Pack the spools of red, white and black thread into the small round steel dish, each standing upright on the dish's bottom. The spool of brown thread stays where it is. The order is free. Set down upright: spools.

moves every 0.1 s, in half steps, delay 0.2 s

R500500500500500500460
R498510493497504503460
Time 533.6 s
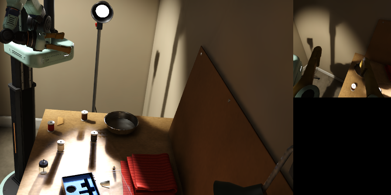C529 R436630585588515546543516411100e390584592

R495524483495508507460
R491540471491512512500
R489554462487516517500
R486566457488520521475
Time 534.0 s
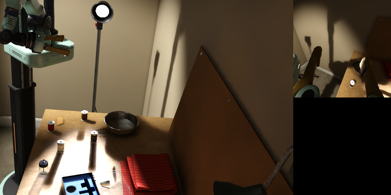C529 R435635581589521541538515409081e389586591

R486570452487522525500
R485572450486524527500
R485574450488524527500
R483574449490524528500
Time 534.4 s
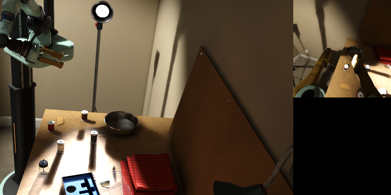C529 R432650571589538524521511403056e387588589

R483574449490522528500
R483576449491522529500
R483576449493524530500
R481574448493524530500
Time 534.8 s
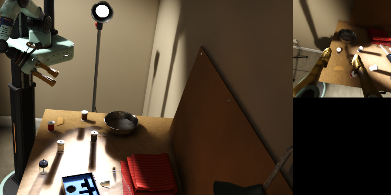C529 R428667560582556507504506400056e386592585

R482572451495522530500
R482566455498520529500
R485558460497518525500
R487548465499514519500
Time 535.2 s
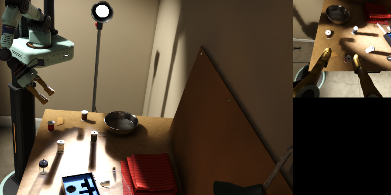C529 R425682549569572493487503401056e388597581

R489538472501512515500
R494524483500508511500
R498510493498504506500
hold
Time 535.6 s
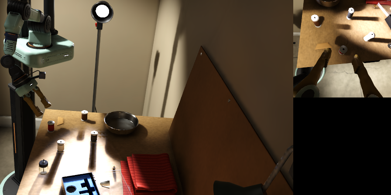C529 R422691543560579488479501402056e390602579

hold
R511514498
R521532495
R529542491
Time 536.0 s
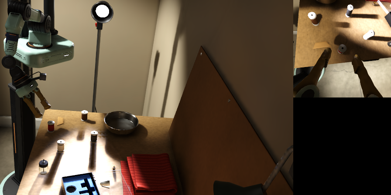C529 R423692543559580487478500402056e391602578

R531544490
R528540493
R523534496
R516524497
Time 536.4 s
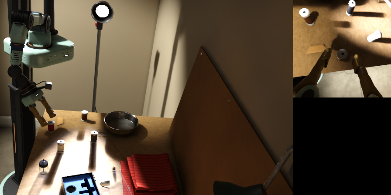C529 R430702541559580487478500402056e395610575

R510514497500502500500
R505506498
R503502499
hold
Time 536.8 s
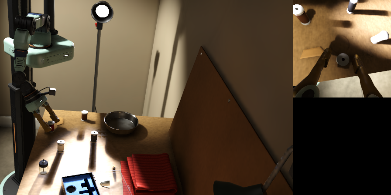C529 R432705541559580487478500403056e397614574

R500500500500500500460
R500500500500500500460
R500502500500500500460
hold
R500500500500500500462
hold
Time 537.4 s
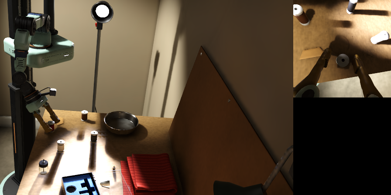C529 R433706541559580487478500403044e397614574

hold
hold
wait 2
R500478500
R504456501
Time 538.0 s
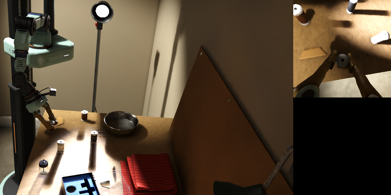C529 R433706541559580487478500403019e397614574

R524446509
R549446518500498500500
R576462526
R594478533501498498500
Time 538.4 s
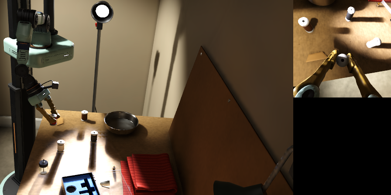C529 R438695543558580486478500403019e401604577

R602486536501496498500
R600488535
R600488535
R600490535
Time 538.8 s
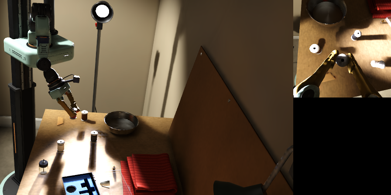C529 R459691550558581488479500402019e414601583

R600492535501498498500
R602496536501496498500
R600500535
R594502533
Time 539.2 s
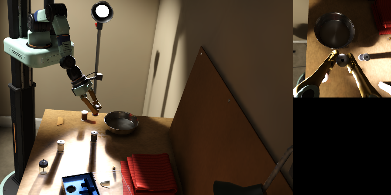C529 R480690558558581488481500402019e426602589

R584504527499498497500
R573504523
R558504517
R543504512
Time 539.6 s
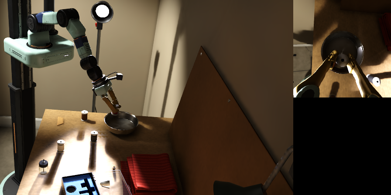C529 R499691565558580489482499402019e436608595

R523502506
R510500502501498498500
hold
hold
